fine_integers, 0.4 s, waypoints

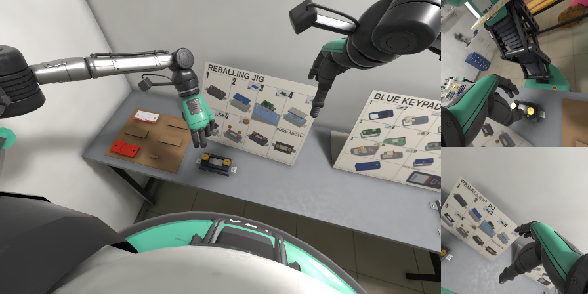R 419 -100 391, 0 0 -100, 100 0 0, 96, tips 15 -12 123, 21 106 124, 4 106 125, -13 107 122, -28 104 102. L 371 175 187, 0 1 -100, 78 62 1, 34, tips 16 -23 124, 24 -71 126, 6 -72 125, -10 -41 66, -21 -39 60. Base. Camera 68 17 664, 51 13 -85, 25 -97 0
41907,-10042,39082,-22213,-22213,8,9600,1494,-1203,12307,2112,10564,12424,394,10633,12533,-1255,10668,12163,-2816,10435,10223,37129,17520,18662,-13641,-28268,-122,3403,1560,-2258,12408,2419,-7144,12566,646,-7178,12497,-954,-4063,6641,-2106,-3892,5967,0,0,0

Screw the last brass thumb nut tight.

done
